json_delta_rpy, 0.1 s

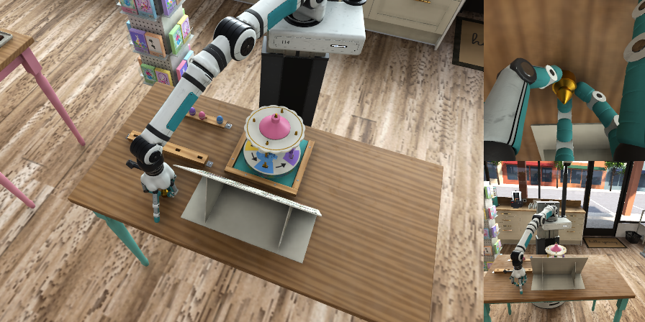R 662 -415 19, 0 1 -100, -34 94 1, 22, tips 0 -18 146, 100 -33 140, 12 16 146, -11 16 147, -100 -33 140. Base. Camera 1189 -73 1061, -55 -7 -83, -13 99 -1

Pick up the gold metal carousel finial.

{"arm": {"position": {"x": -1.5, "y": 0.8, "z": 18.2}, "grip": 0.04, "ring": {"ring_x": 0.1, "ring_y": -0.9, "ring_z": -0.5}}}
